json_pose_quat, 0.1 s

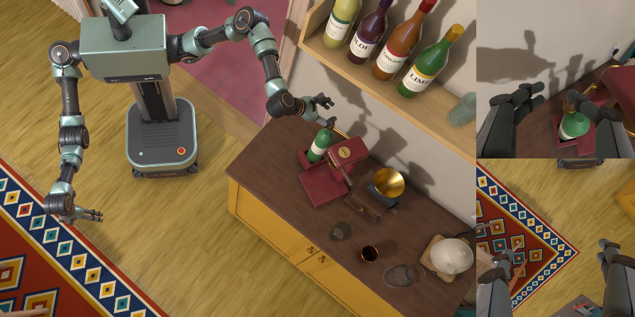R 657 -237 840, 0 0 -100, 0 100 0, 126, tips 0 -75 146, 12 74 147, -12 74 147. L 438 721 1194, -11 84 -53, 99 13 -1, 34, tips 0 26 146, 12 -25 147, -12 -24 146. Camera 1045 302 2383, -36 6 -93, 9 100 3
{"right": {"position": [0.657, -0.237, 0.840], "rotation": [0.001, 0.000, -1.000, 0.001], "gripper": 0.126, "thumb": [0.000, -0.075, 0.146], "index": [0.012, 0.074, 0.147], "middle": [-0.012, 0.074, 0.147]}, "left": {"position": [0.438, 0.721, 1.194], "rotation": [0.367, -0.581, -0.654, -0.317], "gripper": 0.034, "thumb": [0.000, 0.026, 0.146], "index": [0.012, -0.025, 0.147], "middle": [-0.012, -0.024, 0.146]}}

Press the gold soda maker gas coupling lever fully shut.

{"left": {"position": [0.441, 0.721, 1.181], "rotation": [0.364, -0.581, -0.654, -0.319], "index": [0.012, -0.025, 0.146]}}
